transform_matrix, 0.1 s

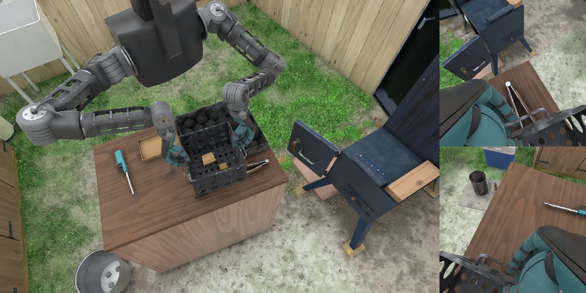R 431 -194 1029, 43 45 -79, -25 -78 -58, 13, tips 15 38 122, 21 68 124, 4 62 124, -12 62 120. L 499 13 1028, 7 -61 -79, -26 -78 57, 14, tips 15 -37 122, 20 -68 124, 4 -64 124, -13 -63 121. Base. Camera 939 -307 1870, -48 26 -84, 58 81 -8
right matrix: 0.869 -0.251 0.426 0.431 -0.443 -0.778 0.445 -0.194 0.220 -0.576 -0.788 1.029; gripper: 0.013; thumb: 0.015 0.038 0.122; index: 0.021 0.068 0.124; middle: 0.004 0.062 0.124; ring: -0.012 0.062 0.120
left matrix: 0.964 -0.257 0.070 0.499 -0.163 -0.779 -0.606 0.013 0.210 0.573 -0.793 1.028; gripper: 0.014; thumb: 0.015 -0.037 0.122; index: 0.020 -0.068 0.124; middle: 0.004 -0.064 0.124; ring: -0.013 -0.063 0.121
base: 0.000 0.000 0.000

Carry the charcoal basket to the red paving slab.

right matrix: 0.869 -0.253 0.426 0.430 -0.444 -0.779 0.444 -0.197 0.219 -0.574 -0.789 1.031; gripper: 0.000; thumb: 0.018 0.062 0.112; index: 0.020 0.051 0.119; middle: 0.004 0.059 0.124; ring: -0.012 0.058 0.119
left matrix: 0.964 -0.254 0.075 0.502 -0.159 -0.780 -0.605 0.017 0.213 0.572 -0.792 1.031; gripper: 0.000; thumb: 0.018 -0.061 0.112; index: 0.020 -0.051 0.120; middle: 0.004 -0.060 0.122; ring: -0.012 -0.061 0.120
base: 0.007 0.059 -0.018
